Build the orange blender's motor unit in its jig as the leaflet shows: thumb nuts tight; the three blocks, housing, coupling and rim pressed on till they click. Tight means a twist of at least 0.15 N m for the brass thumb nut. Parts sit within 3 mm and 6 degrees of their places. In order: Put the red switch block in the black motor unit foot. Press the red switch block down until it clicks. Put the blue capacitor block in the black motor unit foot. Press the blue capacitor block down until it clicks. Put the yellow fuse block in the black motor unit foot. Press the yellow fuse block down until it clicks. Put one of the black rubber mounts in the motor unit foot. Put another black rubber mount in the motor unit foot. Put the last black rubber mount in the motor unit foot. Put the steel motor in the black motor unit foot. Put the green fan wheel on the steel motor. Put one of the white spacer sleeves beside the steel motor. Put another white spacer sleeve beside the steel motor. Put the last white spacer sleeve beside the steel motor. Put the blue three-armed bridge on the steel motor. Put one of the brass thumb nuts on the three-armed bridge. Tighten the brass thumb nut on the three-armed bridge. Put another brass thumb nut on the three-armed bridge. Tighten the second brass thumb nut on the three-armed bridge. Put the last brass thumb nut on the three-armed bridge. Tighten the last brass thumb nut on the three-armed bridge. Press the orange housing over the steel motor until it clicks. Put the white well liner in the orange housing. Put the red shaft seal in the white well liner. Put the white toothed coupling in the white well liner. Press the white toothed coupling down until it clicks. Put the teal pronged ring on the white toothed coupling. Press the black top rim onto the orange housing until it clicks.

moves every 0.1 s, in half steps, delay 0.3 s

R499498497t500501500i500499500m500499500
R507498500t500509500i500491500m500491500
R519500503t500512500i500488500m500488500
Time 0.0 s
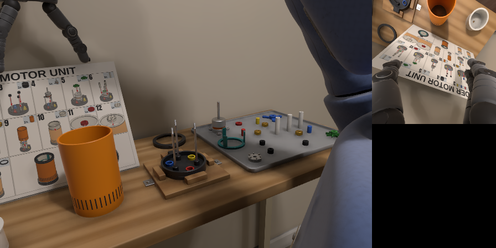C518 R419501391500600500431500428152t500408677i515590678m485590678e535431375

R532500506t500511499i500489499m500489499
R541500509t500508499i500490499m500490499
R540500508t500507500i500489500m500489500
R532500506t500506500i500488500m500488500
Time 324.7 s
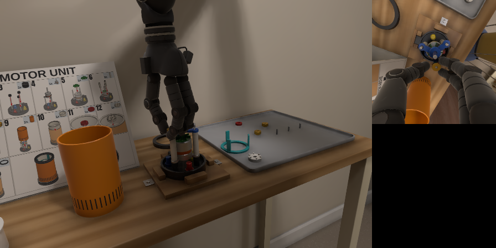C518 R487541376500600500570500429019t500479677i515520678m485521678e544408454

Rt500501500i500499500m500501500
Rt500510495i500491497m500493497
Rt500518491i500483494m500486494
R501498496500512500500t500519490i500483493m500484494
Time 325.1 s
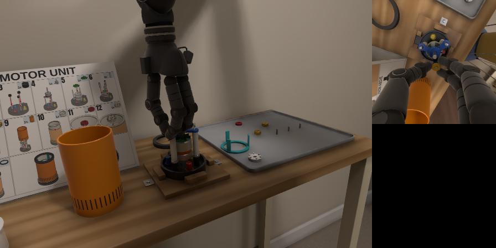C518 R487541376500600500570500428011t500484677i515519678m485517678e544408454

R502496497500534500500t500519491
R501496498502550501500e510506507
R501496498502554501500t500521489i500482493m500485494
R502496497501542498500t500524487i500481492m500484493
R501496496501520498500t500526486i500480491m500481491
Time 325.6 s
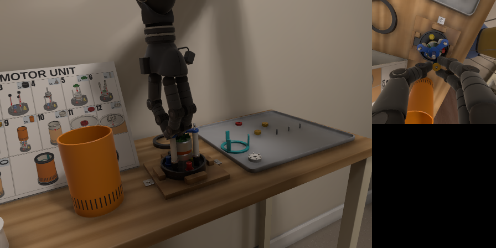C518 R487541376500600500561500420007t500486676i515516677m485514677e544409455

Rm500480491
hold
hold
Rt500514494i500490496m500490496
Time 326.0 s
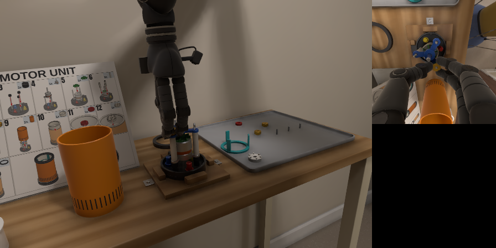C518 R488541376500600500535500406005t500487676i515514677m485515677e544410455

Rt500501500i500499500m500499500
Rt500499500i500501500m500501500
Rt500498500i500503500m500502500
Rt500497499i500504499m500503499
Rt500492500i500508500m500507500
R500498497t500491500i500508500m500508500
Ri500508501m500505501
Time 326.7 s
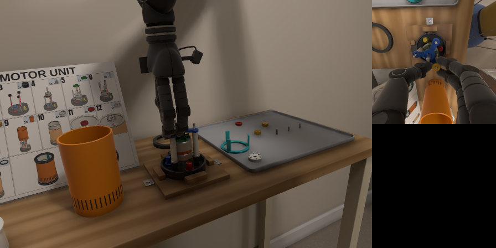C518 R488541376500600500535500406011t500484676i515516677m485517677e544410455

Ri500502501m500501501
hold
Ri500498500
hold
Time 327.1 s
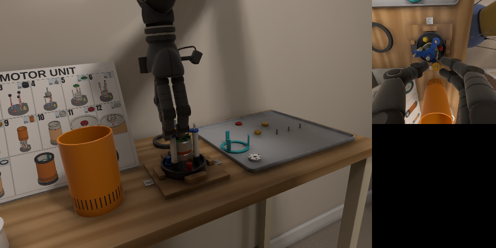C518 R488541376500600500535500406026t500476676i515524678m485524677e544410455

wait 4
R500480497
R500458497
R501434498e514454505
R508424503500500500500e526440512
R531452525
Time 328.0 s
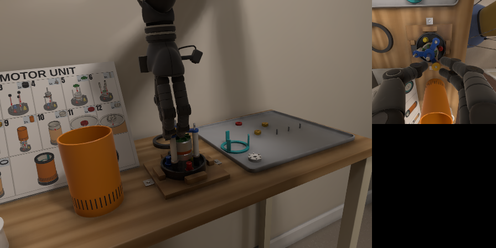C518 R488539376500600500535500406027t500474676i515524678m485523678e545409455

R559492548500498500500
R572520561500496500500
R573534563e596524537
R570538560498498499500e597522533
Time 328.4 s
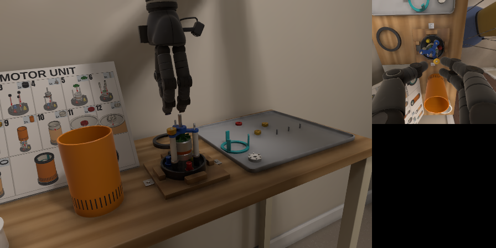C518 R491526379500600500535501406027t500474676i515524678m485523678e551399457

R569538558501496498500
R569536558501496498500
R574540558500498500500
R574538561500498500500e610522518
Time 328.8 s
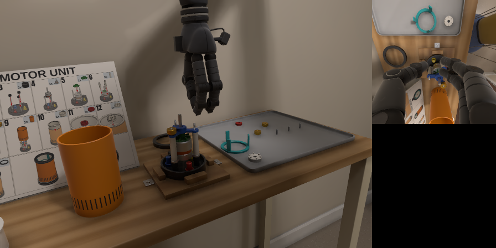C518 R507533393500600500537500407027t500474676i515524678m485523678e572403466

R574538561502496501500e607520513
R570536560e607520509
R570538560500498500500
R571538559
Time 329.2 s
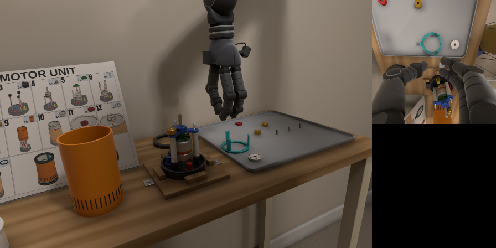C518 R523542407500600499539499408027t500474676i515524678m485523678e595409471

R568536559502496501500
R566534555e613540488
R561530549501498498500e594536486
R546522536
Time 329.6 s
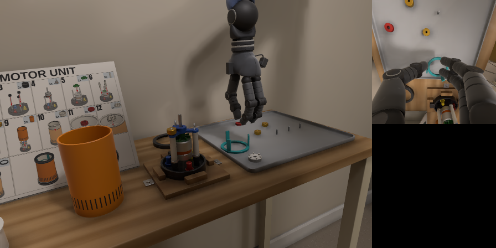C518 R538551422500600499541499409027t500474676i515524678m485523678e618413472

R525512523
R513508509
hold
hold
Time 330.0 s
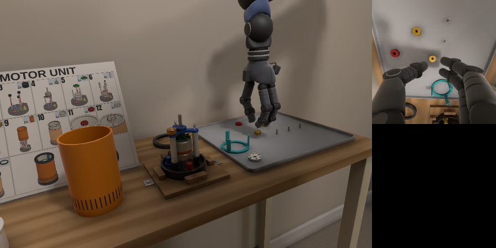C518 R551558433500600499543499410027t500474676i515524678m485523678e637419470

hold
hold
hold
hold
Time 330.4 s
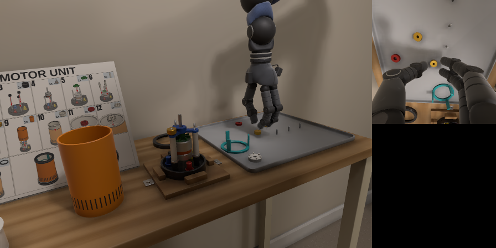C518 R553560435500600500543500410027t500474676i515524678m485523678e640420469

R501514498500498500500
R503530500
R501530498
R500522497
R500510497
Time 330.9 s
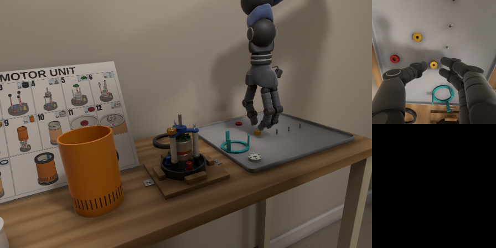C518 R553562435500600500544500410027t500474676i515524678m485523678e639420469

hold
R501498496
Rt500503500i500496500m500495500
Rt500504500i500495500m500495500
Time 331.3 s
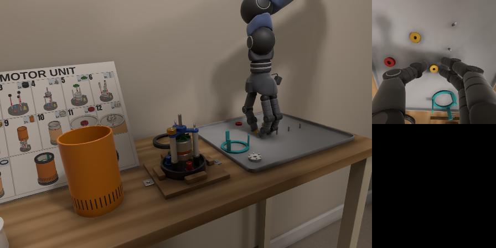C518 R553567435500600500544500410027t500475676i515524678m485523678e638423469

Ri500495500m500495500
Rt500504500i500495500m500494499
Rt500504501i500495500m500494500
Rt500504501i500495500
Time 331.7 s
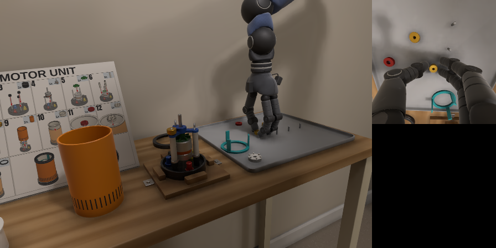C518 R553567435500600500544500410021t500477676i515520678m485520678e638423469

Rt500499500i500495500m500500499
Ri500495500m500500499
Ri500495500
Ri500495500
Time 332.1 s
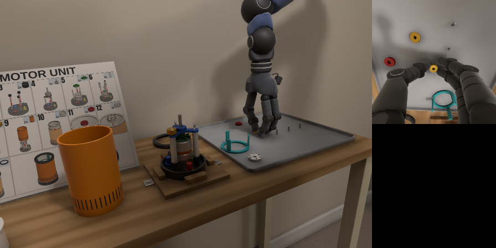C518 R553566435500600500544500410014t500480677i515515678m485517679e638423469

Rt500501500i500499500
Rt500503499i500499499m500497499
Rt500505499i500498499m500496499
Ri500498499m500495499
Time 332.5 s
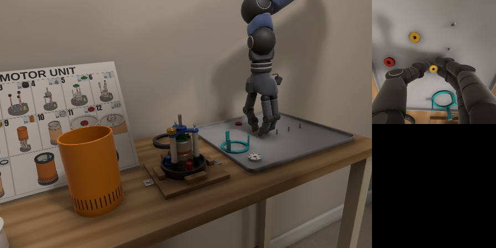C518 R553567435500600500544500410012t500479676i515509678m485518678e638423469

hold
Ri500499499
Rt500504499m500495499
Ri500499500
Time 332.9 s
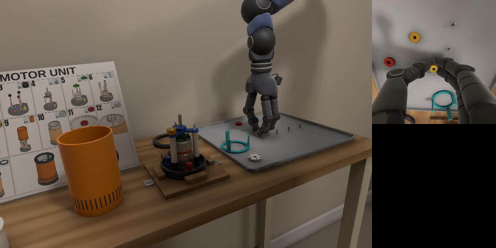C518 R553567435500600500544500410009t500481676i515508677m485517678e638423469

hold
R500496497
R500484497
R498470496i500499500m500494498
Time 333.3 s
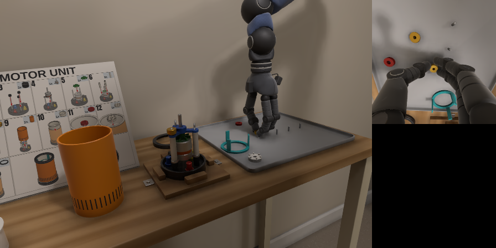C518 R553567435500600500544500410008t500481676i515507677m485517678e638423469

R486456482500496500500e495476504
R470450466500490500500
R450450446500484500500
R438454433500482500500
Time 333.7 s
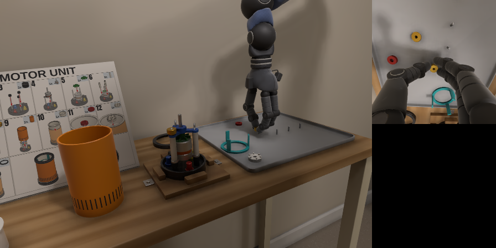C518 R553564435500600500544500410008t500482676i515507677m485518679e639422469

R432456426501480498500e403486511
R432458426501478498500e395482508
R434458428500478500500e402480503
R437456427498480499500e404482500
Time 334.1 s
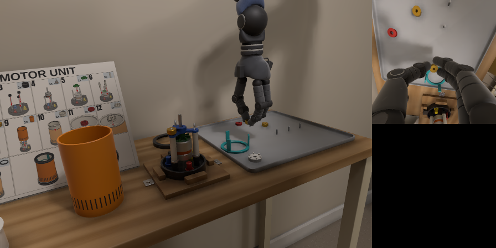C518 R541552422499600500555500416008t500482676i515506677m485518679e627418471

R435456426498480499500e399482493
R433458425500478500500
R432456426500478500500e398478483
R434456428500480500500e398470478
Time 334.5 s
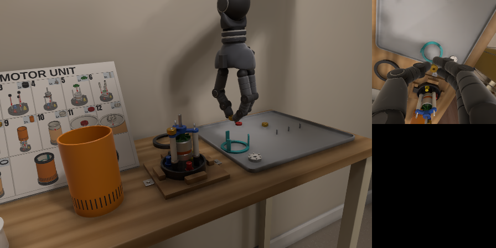C518 R527543406500600500568500426008t500482676i515506677m485518679e602413472

R434456428500480500500
R432456426499478502500
R439466431498480499500
R444472440500482500500e427484472
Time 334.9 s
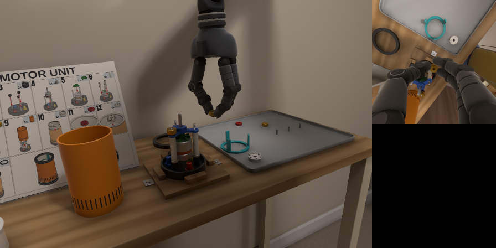C518 R512534390500600501579500439008t500482676i515506677m485517679e577408468

R464496457500488500500e449500478
R482516477m500493498e477516491
R494516491e499518502
R500504497499500502500e508510503
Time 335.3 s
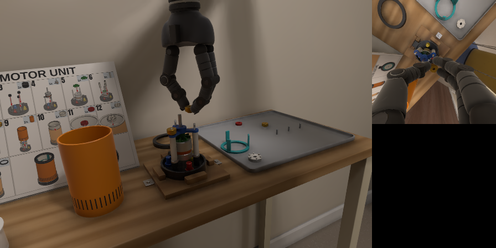C518 R499527377500600500587500451008t500482676i515506677m485517679e556403460

Re509502504
hold
hold
hold
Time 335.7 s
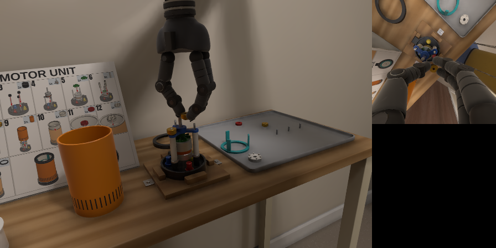C518 R498530375500600500587500452008t500481676i515506677m485517679e552405458

hold
hold
R509502509
R513506519
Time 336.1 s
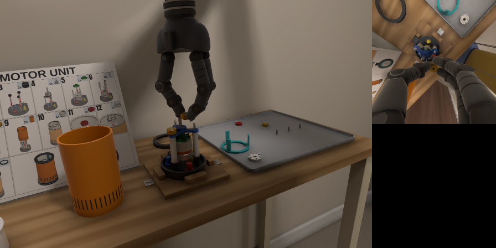C518 R498530375500600500587500452008t500481676i515506677m485517679e552405458

R517510524
R517512524
R512514518
R504516508
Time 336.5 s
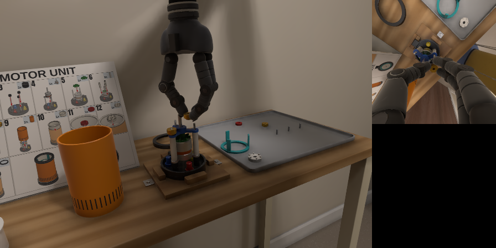C518 R499531378500600500588500452007t500482676i515506677m485517679e555406460

R502514501
R502512497
R501506496
hold
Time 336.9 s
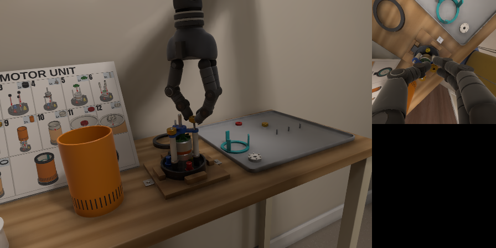C518 R502535382500600500587500452008t500482676i515506677m485517679e560408462

hold
R500504497m500492497
R500510497
hold
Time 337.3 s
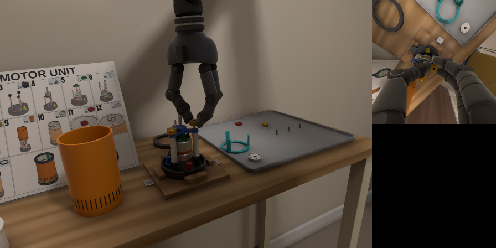C518 R502537382500600500587500452008t500482676i515506677m485517679e560410462

R500500497
hold
hold
R501498496500512500500t500507498i500497499m500491497
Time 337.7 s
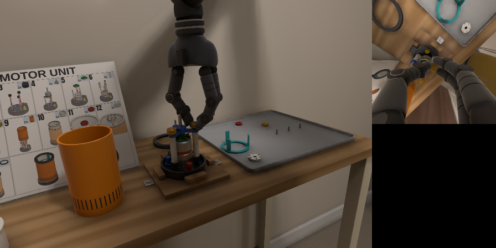C518 R502538382500600500587500452008t500481676i515506677m485517679e560411462

R501498496500528500500t500517493i500490495m500483493
R502498494500554500500t500528486i500482490m500475488e505504504
R504498491500578500500t500531483i500481489m500471485
R504498488501588498500t500530484i500487493m500470485
R502498487501590498500m500469485
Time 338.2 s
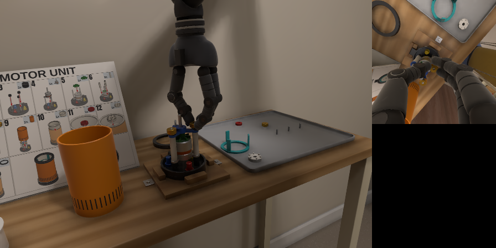C518 R502538382500600500579500438003t500483676i515500674m485517678e560412462

R502498487502590501500t500529485e504516501
R499498487502590501500e503514500
R498498486500590500500e498502499
R497500488500586500500
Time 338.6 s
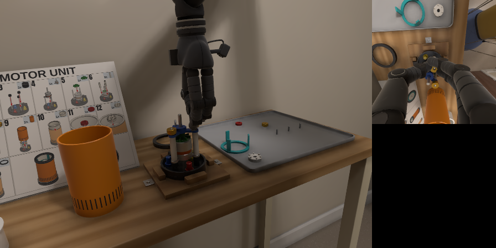C518 R503538381500600500523500403000t500484675i515494671m485517678e561414462

R495500489500578500500t500522489i500493496m500476489
R494500491500550500500t500508497i500498499m500492497
R496500492500522500500t500499500i500501500m500501500
Rt500498500i500502500m500502500e495464496
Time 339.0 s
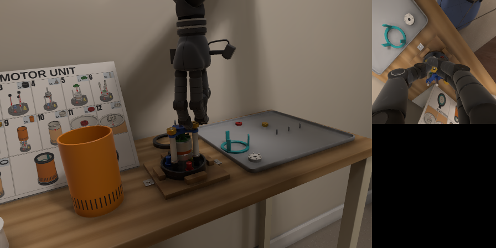C518 R502538380500600501458500409000t500484675i515493671m485517678e559415462

Rt500498499i500504500m500504500e496464499
R500498497500488500500t500498499i500505500m500505500e500476500
R501498498498472499500t500497500i500518504
R503498500498446499500t500497501i500519506m500500499
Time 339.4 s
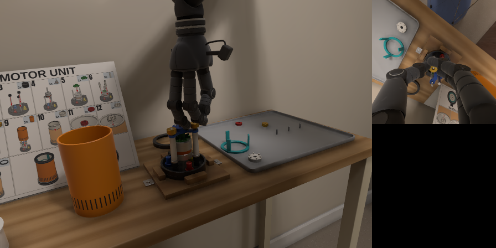C518 R502538380500600501443500418004t500480676i515495671m485518678e558415462

R502498501499422502500t500496501i500517506m500499500e508490503
R502498501499410502500t500498501i500510504
R500498503500408500500t500502500i500506501m500499500
R500498503500410500500e504486501
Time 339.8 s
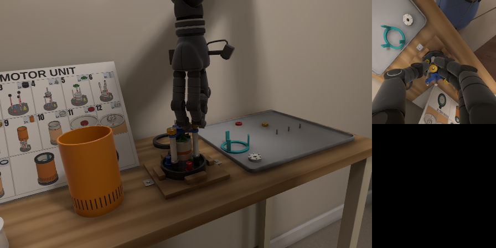C518 R502539380500600500470500404018t500476676i515511676m485521678e558412461

R499496502500410500500t500503500i500502500
R499496502500410500500
R498496503500414500500e503488500
R499498502500424500500
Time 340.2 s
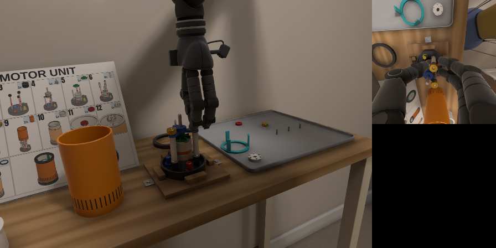C518 R502539381500600500539500408020t500477676i515519677m485520678e558408461

R498498499500450500500
R500498497500478500500
R500498497
hold
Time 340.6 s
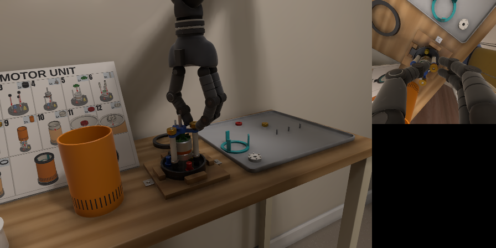C518 R502538382500600500585500447019t500478677i515520678m485520678e557405461

hold
R500500497
R500502497t500504500i500497500m500496500e505498504
Rt500505500i500496500m500495500
Rt500501500i500500501m500499500
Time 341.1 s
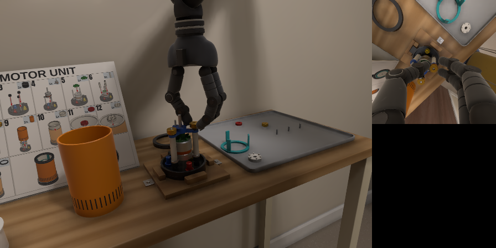C518 R502538382500600500588500452019t500478677i515520678m485520678e557405461

Rt500508497i500495498m500494498
Rt500517492i500488495m500487494
Rt500520490i500485493m500484493
R501498496500502500500t500515493i500492497m500487495
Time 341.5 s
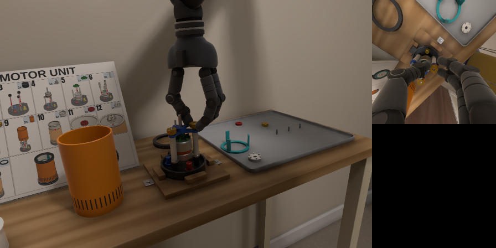C518 R502539382500600500587500452015t500481677i515517678m485518678e557405461

R504498495500510500500t500516493i500496499m500485494
R505496494500526500500t500518492i500497499m500482493
R506496492500554500500t500521490i500496498m500481492
R504498491500578500500t500519491e510514503
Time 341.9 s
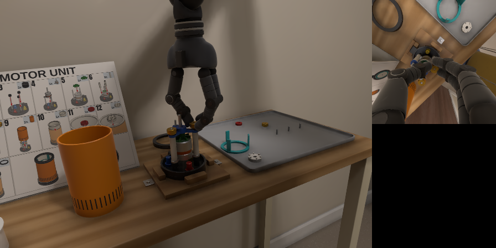C518 R501539382500600500587500450005t500484675i515505673m485518678e557405461

R504498488503588500500t500520491e505514504
R504496488501590498500t500519492i500499501m500481493e503514502
R502498487500592500500i500500501e506516502
R499498487502592501500t500518492i500501501
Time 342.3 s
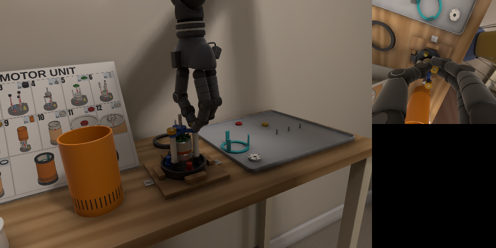C518 R502539382500600500555500417003t500485675i515501671m485518677e558407461

R499496487500590500500t500515493i500503501m500484494
R497498488500586500500t500512495i500504502m500486495e502514501
R498498489501578498500t500508497m500490497
R497498490500552500500t500503499i500499500m500496499
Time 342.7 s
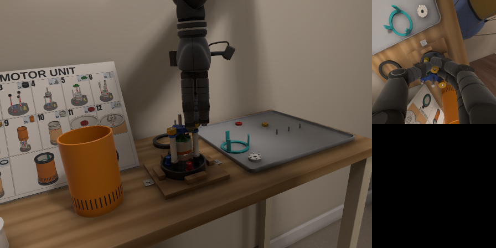C518 R503539381499600500489500401003t500485675i515501672m485518678e558410462

R497498493500522500500t500499500i500498499m500501500
R498498496500496500500t500499500i500500499m500502500
R498498496500474500500t500498499i500502499m500504500
R500498497500446500500
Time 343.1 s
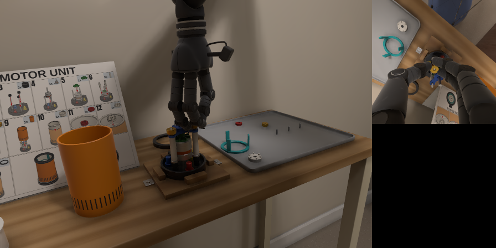C518 R502539380500600500444500417006t500483676i515504673m485518678e558413462

R500498500500422500500t500500499m500501500e506486502
R500498503500412500500m500499500
R500496503500410500500e506484505
R499494502500410500500t500502499
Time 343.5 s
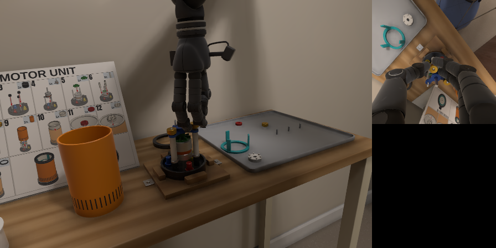C518 R503539380500600500471500404012t500479676i515505672m485522678e558413461

R499498502500410500500
R499502502500410500500e504492501
R496498502499414502500t500502500
R497496500500422500500t500498501i500510506m500495500e503486502
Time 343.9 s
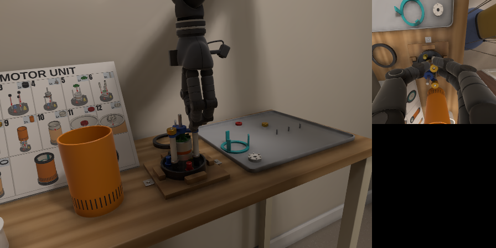C518 R502539381500600500539500408011t500480675i515505672m485521678e557408461

R498496499500450500500t500501500i500508505m500496499
R498498496500480500500t500511496i500499501m500489496
R502500497500504500500t500524489i500484493m500481491
R502496497500526500500t500531484i500478489m500476489
